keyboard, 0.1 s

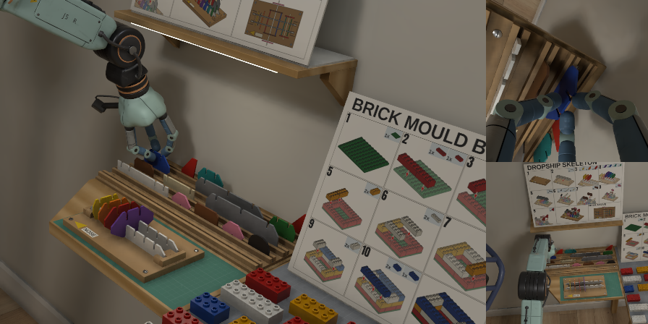R -124 506 1228, 29 91 30, 63 -41 65, 15, tips 0 -16 146, 13 8 146, -13 8 147. Base. Camera 1322, 4 39 92, 99 -10 0

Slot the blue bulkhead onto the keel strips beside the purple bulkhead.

-
